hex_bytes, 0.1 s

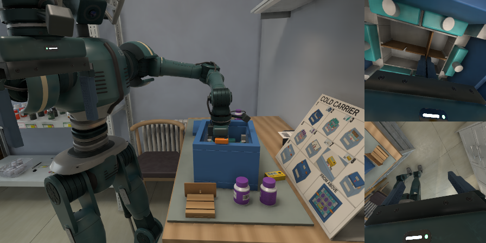R -191 96 316, 0 100 0, -49 0 -87, 110. L 123 363 717, 2 100 1, -20 1 -98, 2. Base. Camera 445, -2 31 95, 100 5 0

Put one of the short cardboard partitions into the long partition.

800800800800800800000800800800800800800E24800800800
